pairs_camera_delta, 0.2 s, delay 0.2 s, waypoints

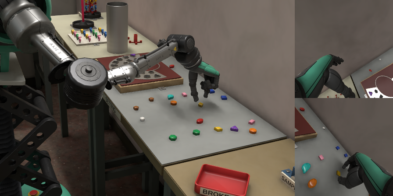R 171 -8 1263, 3 92 39, 78 -27 56, 15, tips 15 26 125, 15 68 126, 6 44 74, -10 40 66, -21 39 59. L 14 -478 1474, -3 91 42, -92 14 -37, 96, tips 15 12 123, 21 -106 124, 4 -106 125, -13 -107 122, -28 -104 102. Base. Camera 563, 3 -91 -42

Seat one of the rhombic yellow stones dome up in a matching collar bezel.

R: position x=-4 y=+0 z=+6 rotation rx=-11.7 ry=+3.5 rz=-9.0 grip=+1 thumb thumb_x=+0 thumb_y=+0 thumb_z=+0 index index_x=+0 index_y=+0 index_z=+0 middle middle_x=+0 middle_y=+0 middle_z=+0 ring ring_x=+0 ring_y=+0 ring_z=-1 little little_x=+0 little_y=+0 little_z=+0 | L: position x=-1 y=+1 z=+0 rotation rx=+0.0 ry=+0.0 rz=+0.0 | base forward=+0 left=-1 turn_left=+0.0
